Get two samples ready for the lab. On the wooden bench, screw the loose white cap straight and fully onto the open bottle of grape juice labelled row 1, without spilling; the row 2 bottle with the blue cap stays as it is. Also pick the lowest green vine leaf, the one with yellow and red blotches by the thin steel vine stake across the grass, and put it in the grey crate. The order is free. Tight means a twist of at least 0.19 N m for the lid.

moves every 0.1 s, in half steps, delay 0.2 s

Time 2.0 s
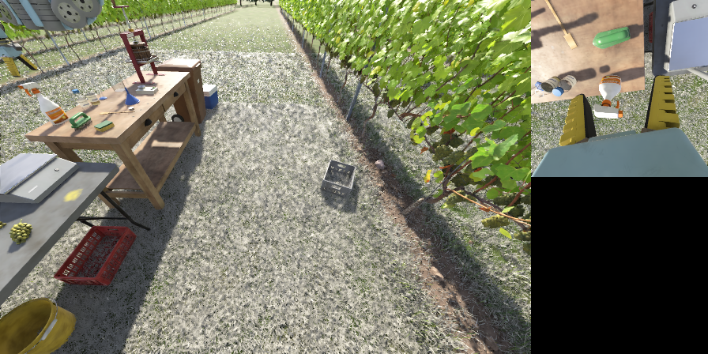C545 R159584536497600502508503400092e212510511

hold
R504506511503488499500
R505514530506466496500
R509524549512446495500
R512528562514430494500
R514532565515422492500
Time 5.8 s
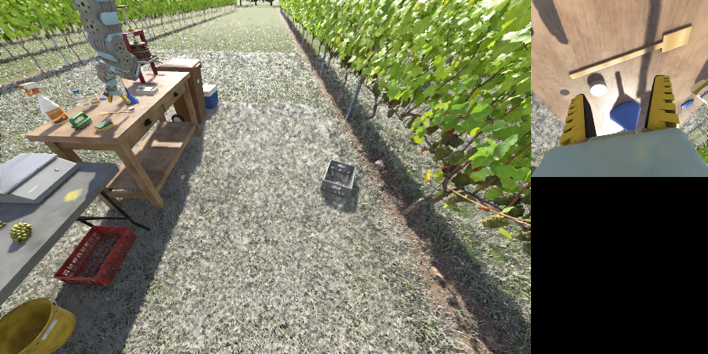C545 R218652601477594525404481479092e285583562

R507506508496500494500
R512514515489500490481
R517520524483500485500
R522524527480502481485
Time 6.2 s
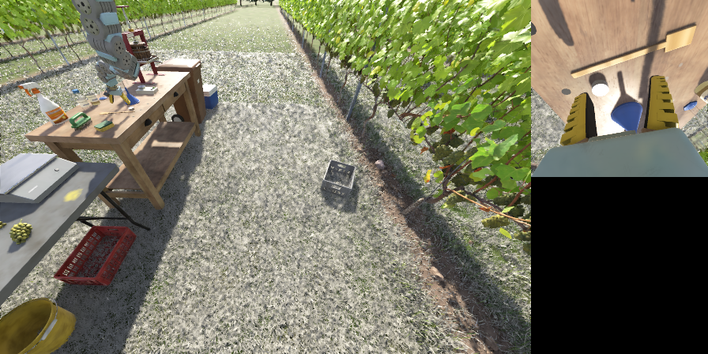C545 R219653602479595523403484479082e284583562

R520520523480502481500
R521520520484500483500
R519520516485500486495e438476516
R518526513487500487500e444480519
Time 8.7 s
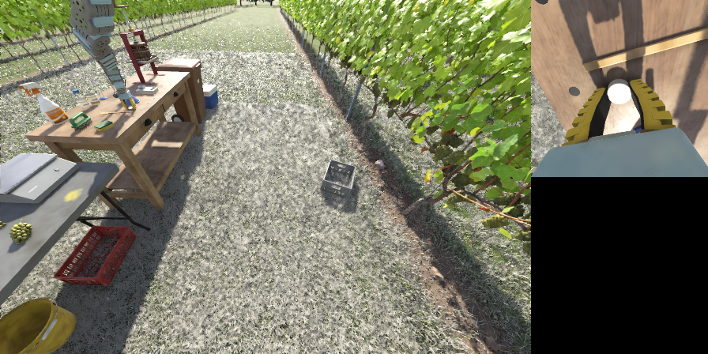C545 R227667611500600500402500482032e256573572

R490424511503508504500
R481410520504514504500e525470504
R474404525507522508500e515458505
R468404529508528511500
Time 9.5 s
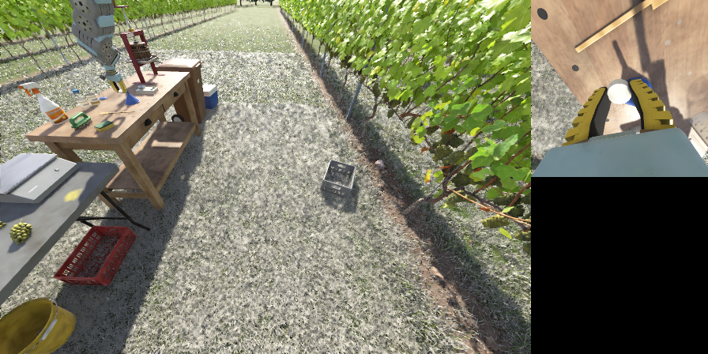C545 R218634619491599510401490509032e264563571

R468456533505556521500e495488506
R471470526503550517500e495494502
R480480521502540514500e489492499
R486486515501528512500
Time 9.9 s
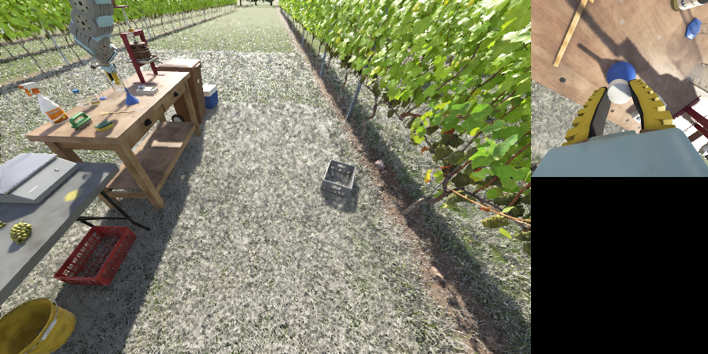C545 R210621627483596520416475549032e262556572

R493494505501514507500
R498498504501504503500
hold
hold
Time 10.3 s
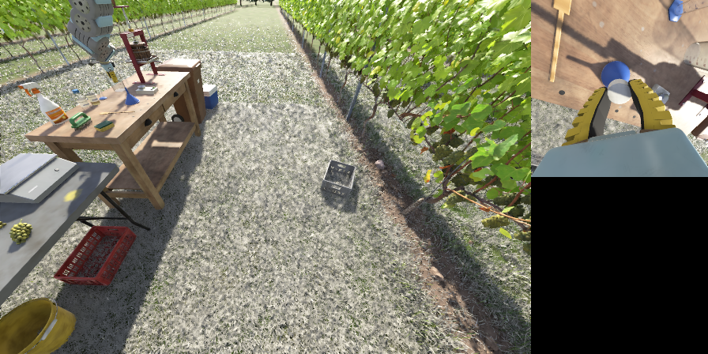C545 R208619629480595524428469562032e260555572

hold
B506500500
B516500500
B527500500
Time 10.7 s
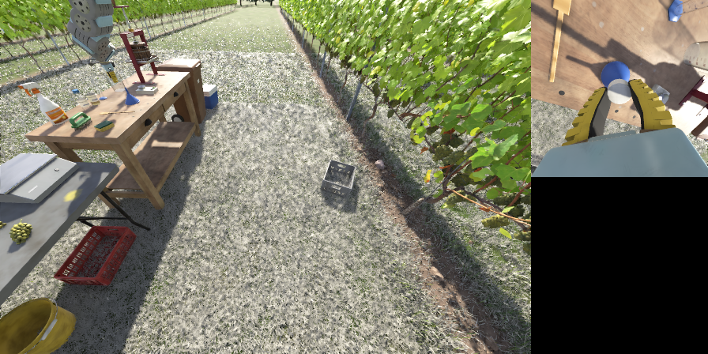C545 R208619629480595524428469562032e260555572

B537500500
B547500500
B554500500
B559500500
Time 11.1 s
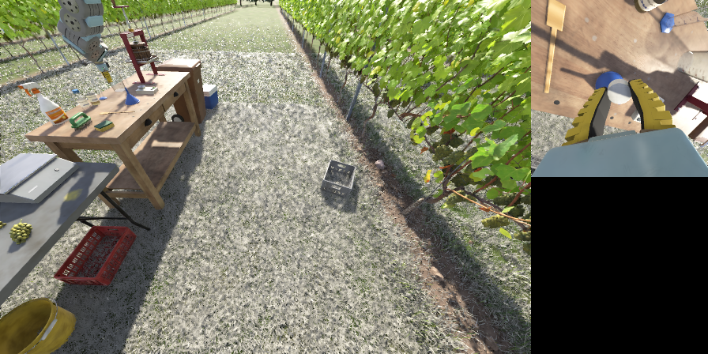C545 R195619630480595524428469562032e249555572

B563500500
B565500501
B564500501
B562500500
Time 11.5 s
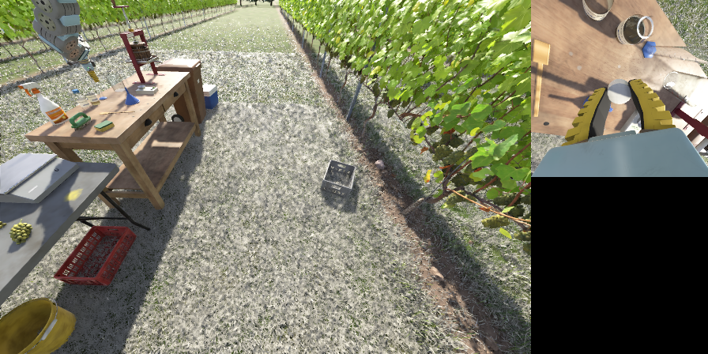C545 R167619630480595524428469562032e223555573

B557501500
B552501500
B544499500
B535499500
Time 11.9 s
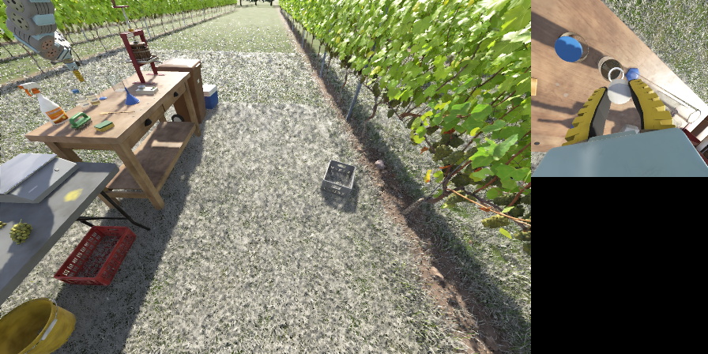C545 R140619630480595524428469562032e195555573

B525501500
B514501500
hold
hold
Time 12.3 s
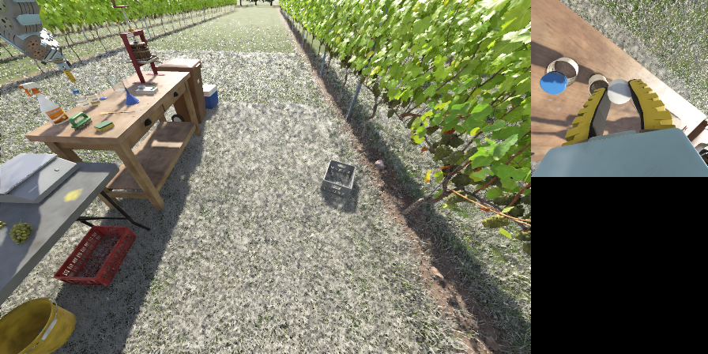C545 R125619631480595524428469562032e178555574

hold
hold
hold
R514506503494500495500
R530514506486500488500
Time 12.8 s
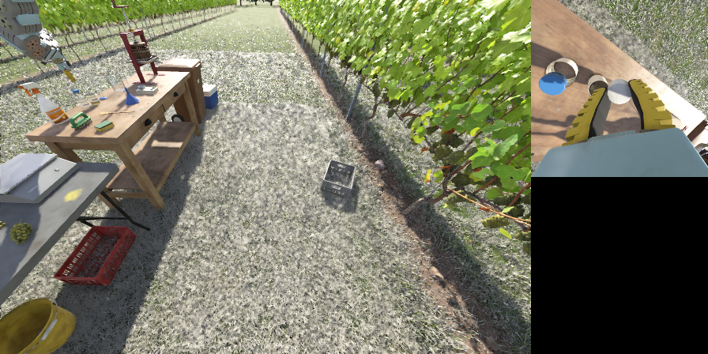C545 R126619631480595524428469562032e178555574

R542520510479500483500
R548526506475500478500
R545522505477500479500
R537518503479500483500
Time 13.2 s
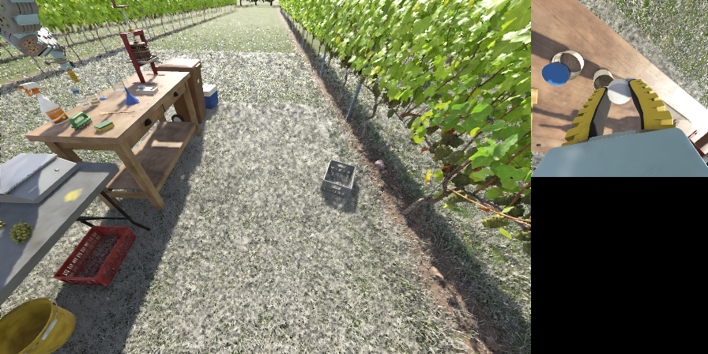C545 R131622632487598515426481565032e174551577

R525520504488500489500
R513524505
R504518500
hold
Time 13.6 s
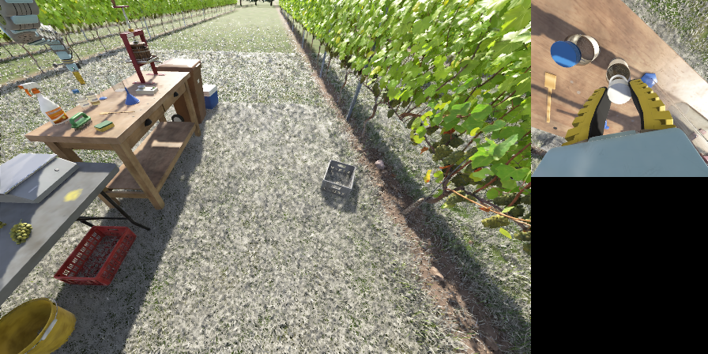C545 R139627633499600500425499566032e168545586

hold
hold
R502504501
R502508501
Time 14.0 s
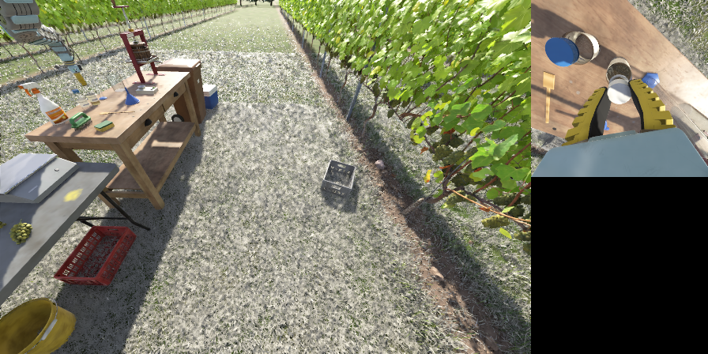C545 R140629633500600500425500566032e168546587

R500510500
R498510499
R500510500
R502510501
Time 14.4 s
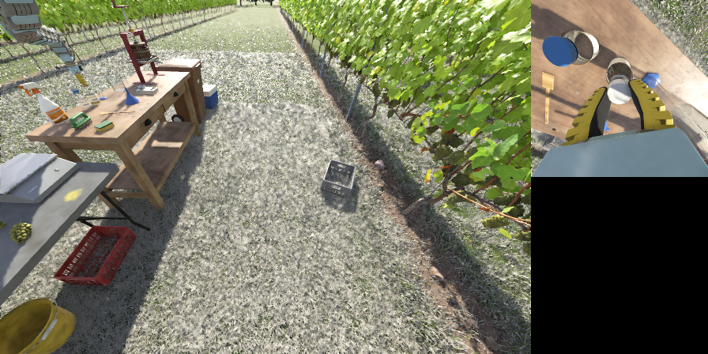C545 R140631633500600500425500566032e168546587

R503512499
R504514497
hold
hold
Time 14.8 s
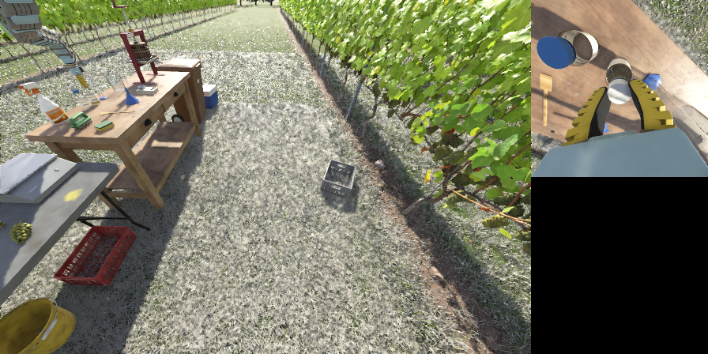C545 R140633633500600500425499566032e169548587

R504512497500506500500
R506516496500518500500
R507518495498528499500
R508518493498534499500
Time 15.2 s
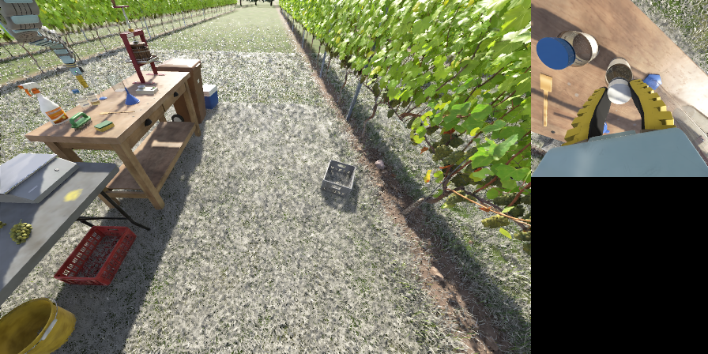C545 R140633633499600500426499567032e168547587

R508518493498544499500
R508520493499560497500
R508520493499570497500
R510520494498572499500
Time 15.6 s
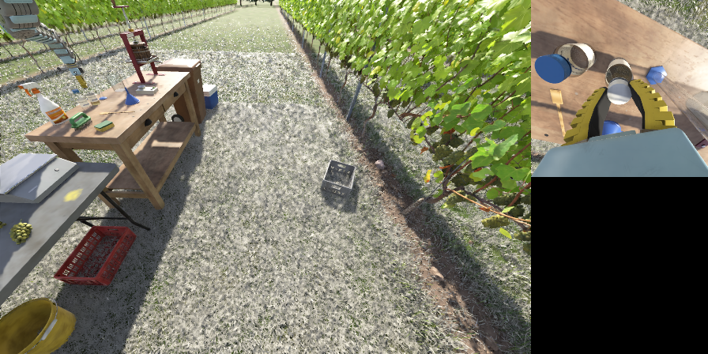C545 R140633633499600500446499584033e167543588

R509520496498574499500
R509520496499574497500
R509520496501574498500
R509520496500574500500
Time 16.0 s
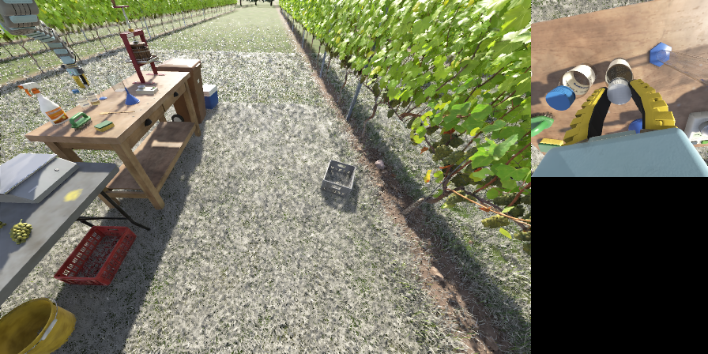C545 R140633633499600500497500600033e166541589

R509520496498574499500
R509520496498574499500
R509522496498574499500
R509520496499574497500
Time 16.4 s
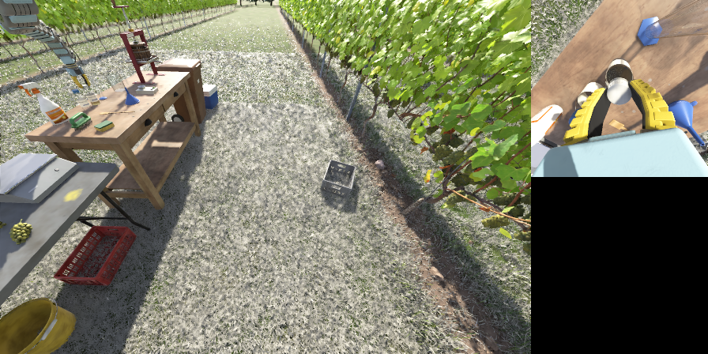C545 R140633633499600501551500586033e165540589

R509520496499574497500
R509520496498574499500
R509522496498574499500
R509522496498574499500
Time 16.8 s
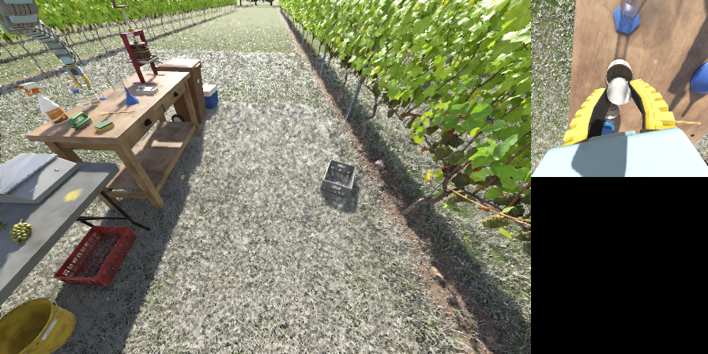C545 R140634633500600501589500546033e165540589

R509520496498574499500
R511520496498574499500
R511522496498574499500
R510522494498574499500
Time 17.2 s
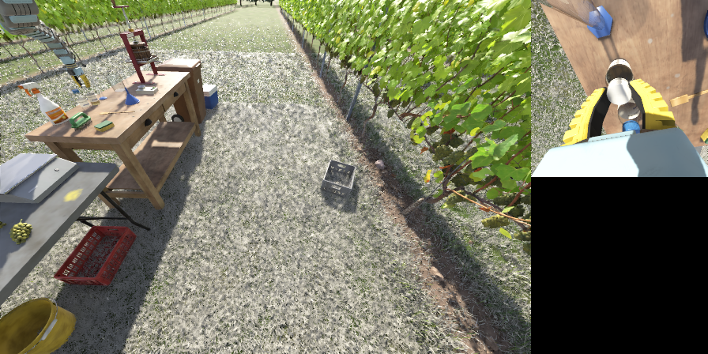C545 R140634633500600501600500492033e165540589

R510522494498574499500
R510522494498574499500
R512522495498574499500
R510522494497562501500
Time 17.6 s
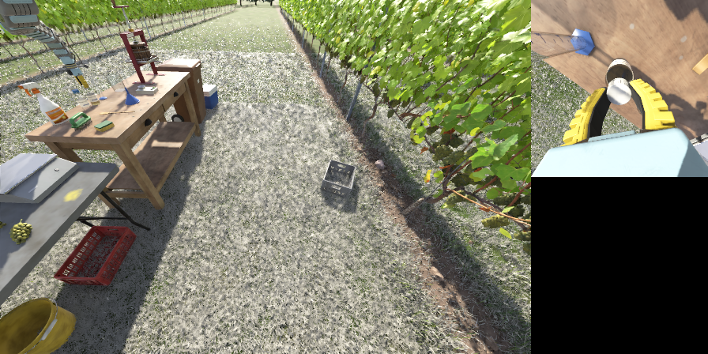C545 R140634633500600501580501440033e165541589

R510522494497534501500
hold
hold
R506512496
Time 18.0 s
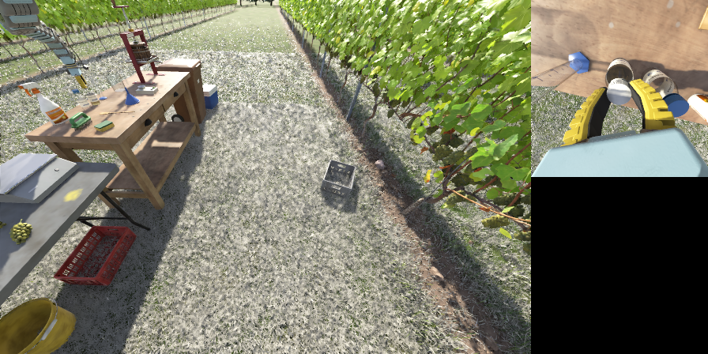C545 R140634633500600501549501413033e165541589

R501504498498502499523
R500502500
hold
hold
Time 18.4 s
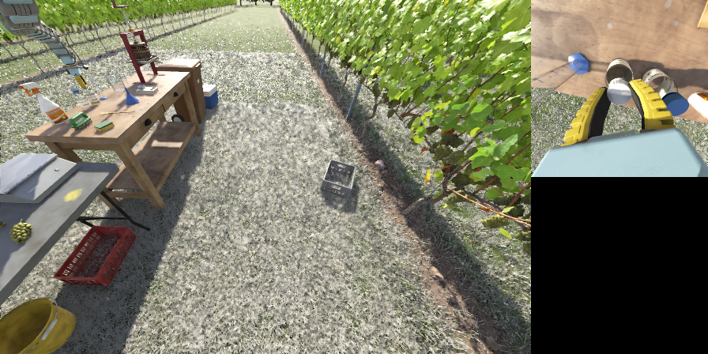C545 R140634633501600500548500412038e165541590

R500500500500496500500
R500498500500484500500
R500496500500468500500
R500496500500440500500
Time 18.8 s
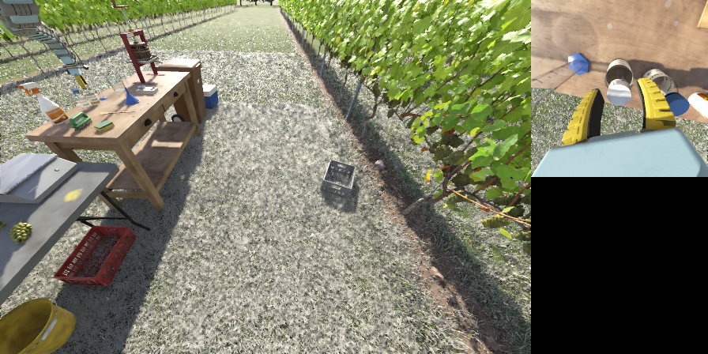C545 R140634633500600500549500413057e166542590

R499498497500416500500e496498498
R499502497500408500500
R500502500500406500500
R502500501500406500500
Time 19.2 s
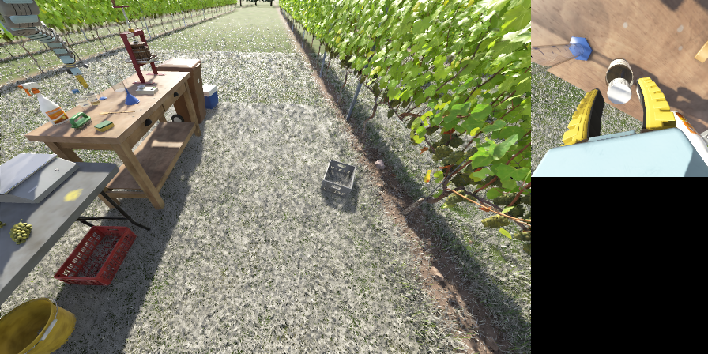C545 R140633633500600500581500441057e165541589

R500500500500406500500
R500502500500408500500e520542492
R499500502500410500500
R503502499500410500500
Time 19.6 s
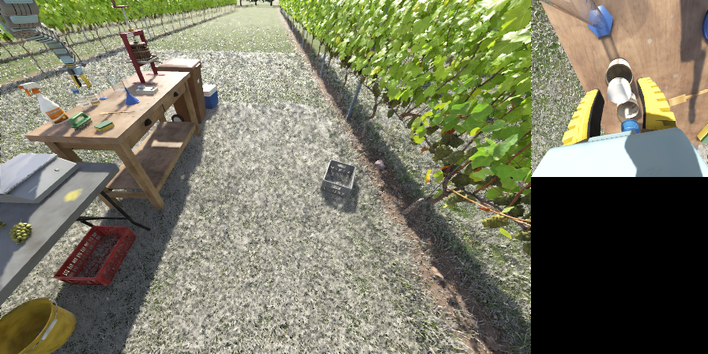C545 R140633633500600500599500510057e166544588

R500502500500412500500
R500504500500442500500
hold
hold
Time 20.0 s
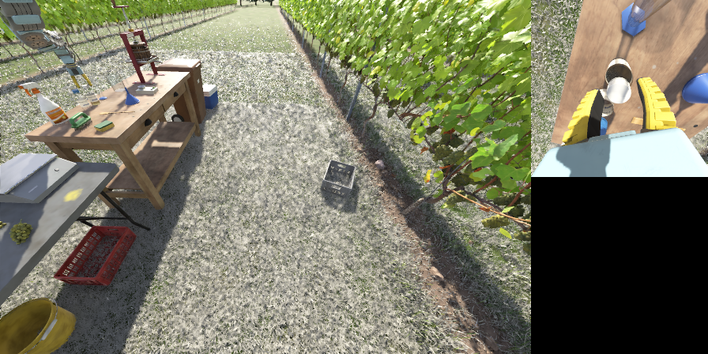C545 R140633633500600501570499571057e172554588

R500500500500500500460
R500500500500500500460
R501500498500500500460
R500500500500500500460
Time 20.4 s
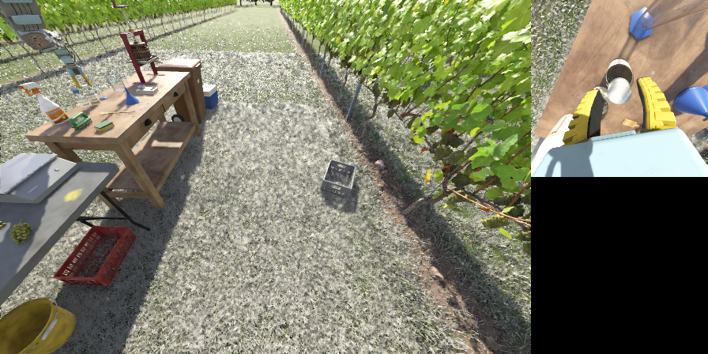C545 R140633633500600501563500577057e173555588

R500502500500500500490
R500502500500500500490
R501504498500500500490
R503508499500500500490
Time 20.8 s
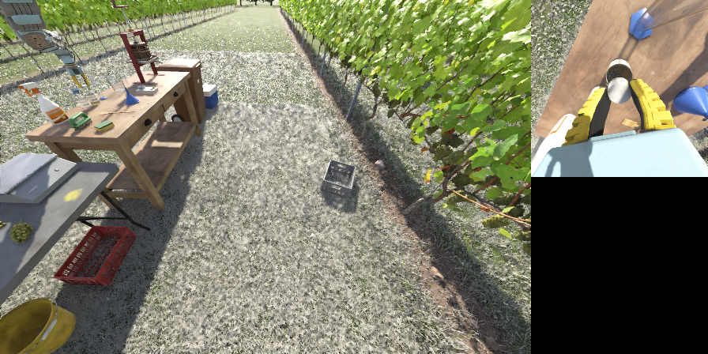C545 R140633633500600501563500577032e173555588

R504514497
R504514496
R504514496
hold
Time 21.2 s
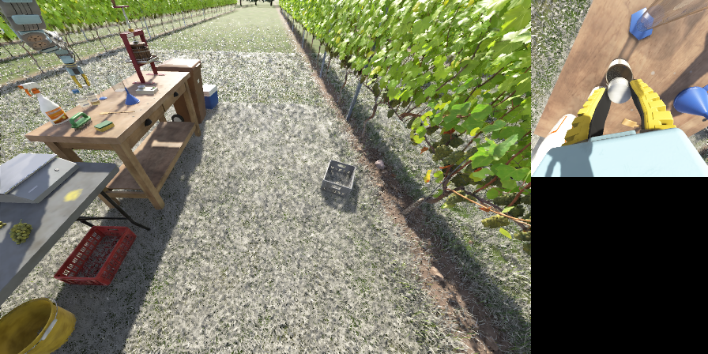C545 R140633633500600501563500577032e173555588

hold
hold
hold
R504516496498506499500
R507520495498516499500
